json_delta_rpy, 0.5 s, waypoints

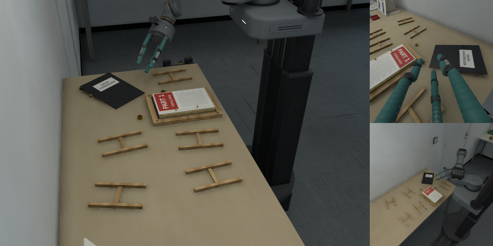R 506 -31 100, 53 68 -50, 82 -26 51, 47. Base. Camera 686 1379 814, -19 -79 -58, -97 24 0

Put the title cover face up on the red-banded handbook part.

{"arm": {"position": {"x": 96.7, "y": -111.1, "z": -31.0}, "rotation": {"roll": 8.6, "pitch": -6.5, "yaw": -21.8}, "grip": 0.31}, "base": {"forward": 0.0, "left": -0.1, "turn_left": 0.0}}
